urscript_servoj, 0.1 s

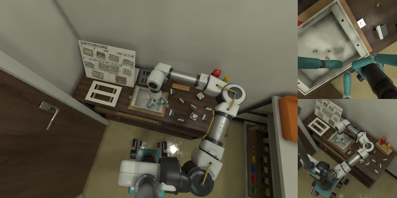R joints 110 27 -99 102 -76 89 55, 453 -16 91, -12 -5 -99, -94 -31 13, 20, tips 0 -17 167, 14 8 167, -14 8 167. Torso joints 236. Base. Camera 163 -1 953, 36 4 -93, 9 -100 0
servoj([1.9125, 0.4753, -1.7313, 1.7776, -1.3183, 1.5479, 0.9554])
rq_move(226)
set_thumb([0.000, -0.017, 0.167])
set_index([0.014, 0.008, 0.167])
set_middle([-0.014, 0.008, 0.167])
set_torso([0.236])
set_base([0.000, 0.000, 0.0000])

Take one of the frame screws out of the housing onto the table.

servoj([1.9239, 0.4635, -1.7506, 1.7687, -1.3197, 1.5215, 1.0661])
rq_move(225)
set_thumb([0.000, -0.017, 0.168])
set_index([0.015, 0.009, 0.167])
set_middle([-0.015, 0.009, 0.167])
